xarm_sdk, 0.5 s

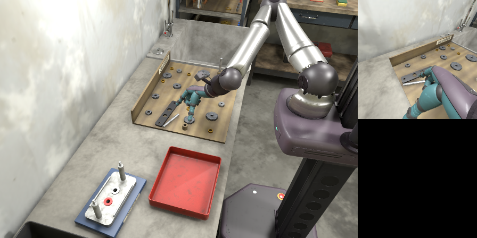R 491 -11 973, 40 39 -83, 57 -82 -10, 71, tips 15 -12 123, 15 103 124, 6 44 74, -10 40 66, -22 39 59. Base. Camera 357 810 1697, 13 -72 -68, -98 -20 1
arm.set_servo_cartesian([490.7, -11.1, 973.2, -172.8, -33.3, 30.8])
arm.set_gripper_position(626)
arm.move_thumb(15.4, -12.3, 122.5)
arm.move_index(15.2, 103.4, 124.5)
arm.move_middle(6.5, 43.6, 74.5)
arm.move_ring(-10.1, 39.8, 66.0)
arm.move_little(-21.6, 39.4, 59.1)
base.move(0.0, 0.0, 0.0)

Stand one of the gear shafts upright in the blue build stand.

arm.set_servo_cartesian([495.8, -14.7, 967.8, -175.0, -27.9, 34.4])
arm.set_gripper_position(441)
arm.move_thumb(15.5, 2.5, 124.8)
arm.move_index(15.2, 91.4, 125.5)
arm.move_middle(5.8, 44.0, 73.7)
arm.move_ring(-10.2, 39.5, 65.9)
arm.move_little(-21.5, 39.0, 59.5)
base.move(-0.2, 0.0, 0.0)
